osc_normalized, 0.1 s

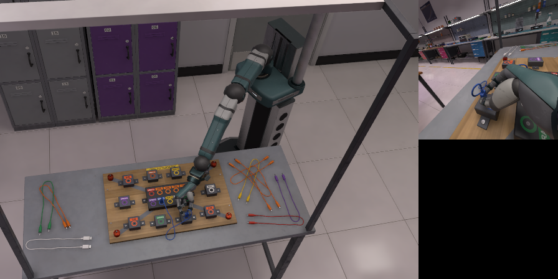R 774 446 65, 24 76 -60, 96 -28 3, 3, tips 13 34 124, 16 60 125, 6 45 63. Base. Camera 1408 1263 1846, -42 -48 -77, -83 55 10

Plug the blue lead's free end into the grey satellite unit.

[0.010, 0.005, -0.002, 0.000, 0.000, 0.000, 1.00, 0.000, 0.000, 0.000, 0.000, 0.000, 0.000, 0.000, 0.000, 0.000, 0.000, 0.000, 0.000]
